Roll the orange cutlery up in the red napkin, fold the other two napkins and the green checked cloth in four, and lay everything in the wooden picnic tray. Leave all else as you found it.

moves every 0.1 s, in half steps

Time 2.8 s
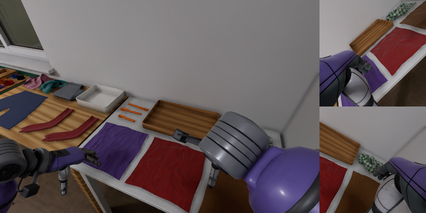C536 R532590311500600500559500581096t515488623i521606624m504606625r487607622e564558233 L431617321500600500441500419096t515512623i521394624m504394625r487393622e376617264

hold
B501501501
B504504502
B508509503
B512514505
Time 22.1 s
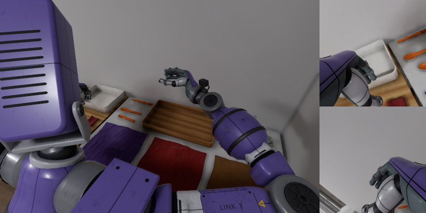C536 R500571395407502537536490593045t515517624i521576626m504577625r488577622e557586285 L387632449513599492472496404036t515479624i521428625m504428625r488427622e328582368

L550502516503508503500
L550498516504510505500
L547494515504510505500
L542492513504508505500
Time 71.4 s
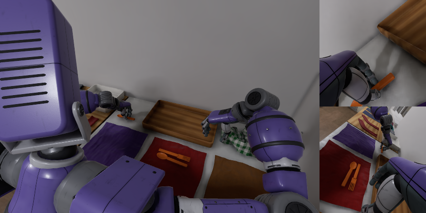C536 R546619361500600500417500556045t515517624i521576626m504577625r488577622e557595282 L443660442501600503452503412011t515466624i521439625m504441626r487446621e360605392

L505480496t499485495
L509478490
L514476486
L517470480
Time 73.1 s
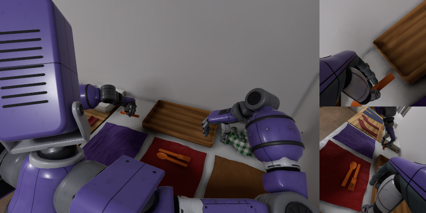C536 R546619361500600500417500556045t515517624i521576626m504577625r488577622e557595282 L453645430501600503452503412011t515466624i521439625m504441626r487446621e365601395

L533498465
L546496448500502500500
L553496441e549502514
L560496436500502500500
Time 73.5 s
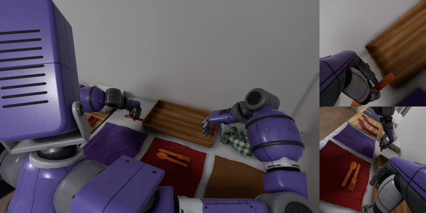C536 R546619361500600500417500556045t515517624i521576626m504577625r488577622e557595282 L462645420501600503451503413011t515466624i521440625m504441625r487446621e373602397

L561496433
L561494433500502500500
L559496434498504501500
L559500434e572504502
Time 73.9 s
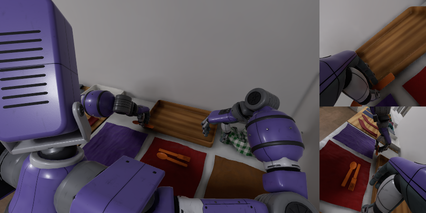C536 R546619361500600500417500556045t515517624i521576626m504577625r488577622e557595282 L475644405501600503450503414011t515466624i521440625m504441625r487446621e387604399

L557502435500502500500e575500499
L554504438
L552508437500502500500
L552512437
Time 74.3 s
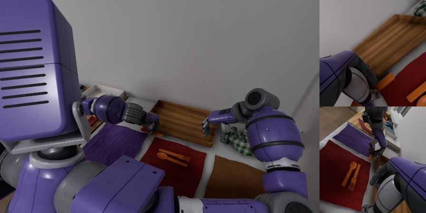C536 R546619361500600500417500556045t515517624i521576626m504577625r488577622e557595282 L485645393501600503449503414011t515466624i521440625m504441625r487446621e403606397

L552512437500502500500
L552512437500504500500e568506480
L550514438
L549514441
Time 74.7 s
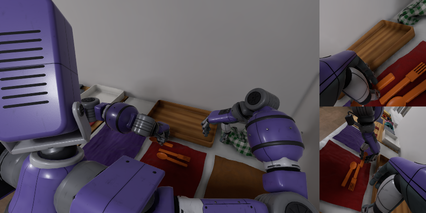C536 R546619361500600500417500556045t515517624i521576626m504577625r488577622e557595282 L496647379501600503447503415011t515466624i521440625m504441625r487446621e418608393

L543516447499502498500
L536518457
L527522467
L517526480
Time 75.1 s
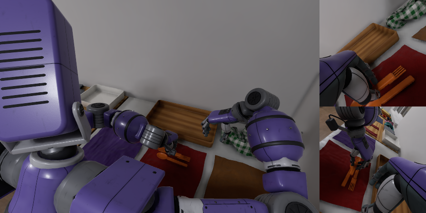C536 R546619361500600500417500556045t515517624i521576626m504577625r488577622e557595282 L505651369501600502446503416011t515466624i521440625m504441625r487446621e428611387

L509528490
L503526497e501506497
L500524500
L498520501
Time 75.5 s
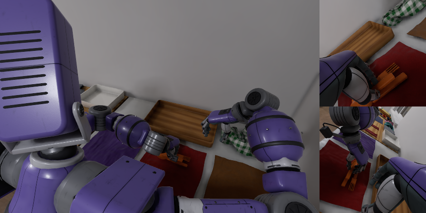C536 R546619361500600500417500556045t515517624i521576626m504577625r488577622e557595282 L507657367502600503446503416011t515466624i521440625m504441625r487446621e429613386

L498516501
L500510500
L500508500t499486496r501502499
L500506500
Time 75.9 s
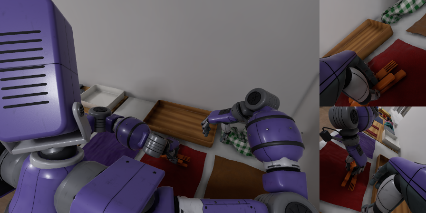C536 R546619361500600500417500556045t515517624i521576626m504577625r488577622e557595282 L506660366502600502446503416011t515466624i521440625m504441625r488446621e428615385

L500504500
hold
Lr500501500
hold
